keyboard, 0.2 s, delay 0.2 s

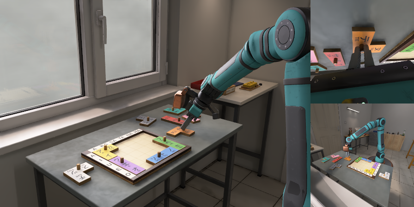R 134 503 1213, -48 86 16, -32 0 -95, 10. Camera 534, 0 31 95, 100 -1 0

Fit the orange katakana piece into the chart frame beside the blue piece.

> a5 r29 s8 e4 x10
